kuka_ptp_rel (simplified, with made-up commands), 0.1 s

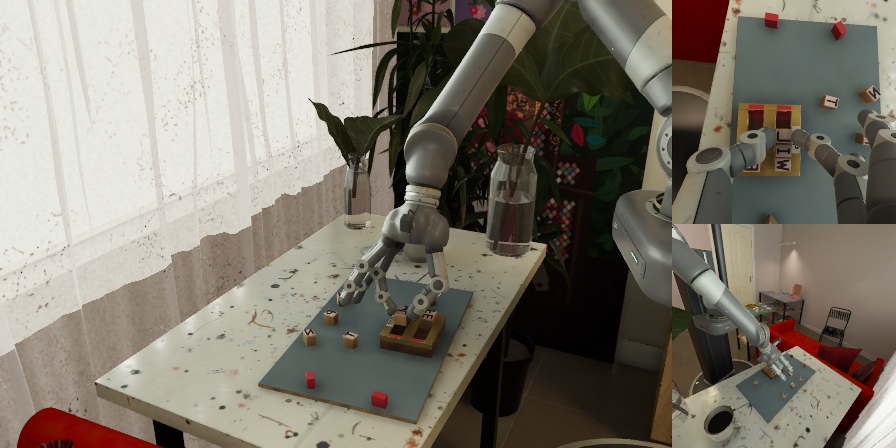R joints 60 47 52 127 -33 27 12, 501 6 72, 13 40 -91, 97 -22 4, 17, tips 0 -21 176, 30 95 177, 0 19 178, -30 96 176. Torso joints 639. Camera 426 984 615, 18 -91 -37, -98 -18 -2

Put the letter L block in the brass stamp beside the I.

PTP_REL {A1 -0.19, A2 0.20, A3 -0.32, A4 -0.02, A5 -0.09, A6 -0.28, A7 0.06}
GRIP(2.3)
